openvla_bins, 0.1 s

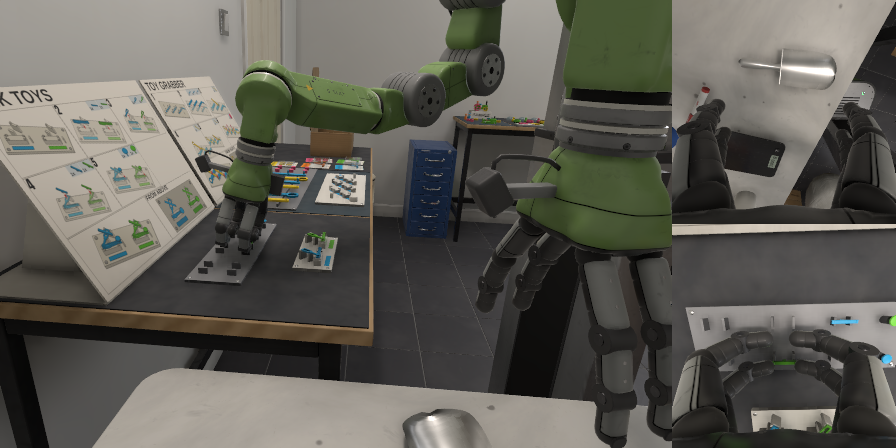R -165 34 746, -24 91 35, 8 -34 94, 15, tips 18 -18 129, 18 13 128, -18 19 130, -18 -19 130. L 167 92 332, -4 94 34, -19 -34 92, 126, tips 18 74 147, 18 -74 147, -18 -74 147, -18 74 147. Base. Camera 1108, 4 -94 -34

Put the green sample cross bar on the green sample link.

128 127 127 128 128 128 41 128 128 128 128 128 128 128 128 128 128 128 128 128 128 128 128 128 128 255 128 128 128 128 128 128 128 128 128 128 128 128 128 128 128
